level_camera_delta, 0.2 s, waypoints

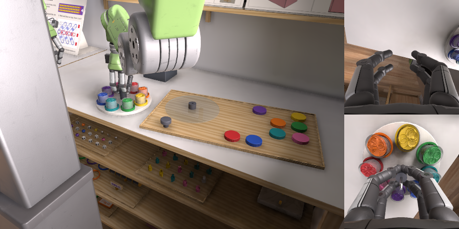R -181 428 882, 0 100 0, -24 0 -97, 0, tips 19 -6 146, 18 3 145, -18 5 146, -18 -5 146. L -463 342 950, 0 100 0, 96 0 -29, 40, tips 18 28 147, 18 -28 147, -18 -28 146, -18 28 147. Base. Camera 1277, 0 52 86, 100 -1 0

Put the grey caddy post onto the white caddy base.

R501501501500551500501t500520489i500471481m500469480r500532479 L500500500500500500501t500500500i500500500m500500500r500501500 B500500500
